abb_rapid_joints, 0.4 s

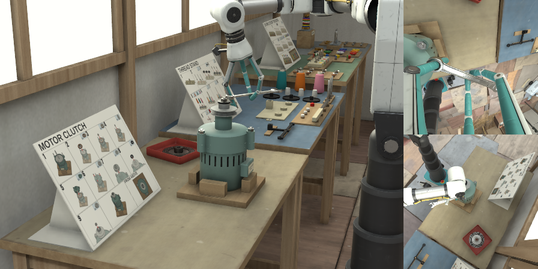R joints 91 62 -94 101 -95 105 -10, 431 -362 265, -21 -26 -94, -64 -69 33, 41, tips 0 -69 199, 2 1 199, -9 -4 194. Torso joints 406. Base. Camera 59 1417 696, 28 -91 -29, -96 -29 1
MoveAbsJ [91.1,62.3,-94.4,100.5,-95.2,104.9,-9.7], vmax, fine, tool0;
g_MoveTo 41.1;
Set_thumb [0.0,-68.8,199.3];
Set_index [2.1,1.1,198.9];
Set_middle [-8.7,-4.3,194.1];
Set_torso [405.6];
Set_base [0.0,0.0,0.0];

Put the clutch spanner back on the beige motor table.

MoveAbsJ [89.2,68.6,-96.0,113.7,-102.0,101.0,-21.4], vmax, fine, tool0;
g_MoveTo 38.0;
Set_thumb [0.0,-67.9,199.4];
Set_index [-0.1,1.1,198.4];
Set_middle [-6.2,-5.0,192.9];
Set_base [-0.1,-0.1,0.0];
